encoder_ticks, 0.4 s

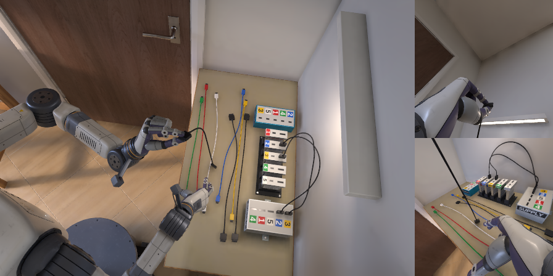R joints -10 13 23 132 28 -79 56, 458 -318 900, 40 56 -73, 70 -70 -15, 96, tips 15 -12 123, 24 106 124, 6 106 125, -10 40 66, -21 39 60. L joints 73 -5 -86 93 110 58 -31, 465 -283 1276, 40 -89 23, -24 -34 -91, 0, tips 15 -37 124, 16 -55 126, 7 -45 63, -10 -43 56, -22 -42 51. Torso joints 702. Base. Camera 207 -480 2000, 37 17 -91, 50 -86 4
1937,2199,2307,3546,2367,1152,2683,96,15,-12,123,24,106,124,6,106,125,-10,40,66,-21,39,60,2874,1995,1069,3108,3300,2711,1697,0,15,-37,124,16,-55,126,7,-45,63,-10,-43,56,-22,-42,51,702,0,0,2048

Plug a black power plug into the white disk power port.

1915,2206,2271,3537,2322,1221,2626,77,15,2,124,24,92,126,6,93,125,-10,40,66,-21,39,59,2874,1995,1069,3108,3299,2711,1698,0,17,-59,115,20,-33,116,6,-45,63,-10,-43,55,-22,-42,51,702,0,0,2048
